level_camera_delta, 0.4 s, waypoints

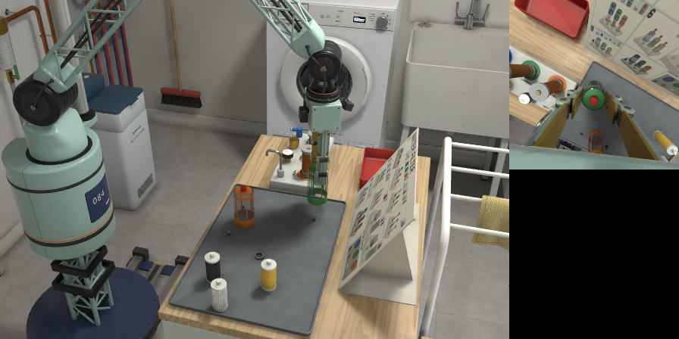R 170 892 1329, 0 100 1, 8 1 -100, 56. Base. Camera 1035, -1 55 83, 100 2 0

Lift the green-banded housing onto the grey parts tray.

R500534497499535500492 B500500500
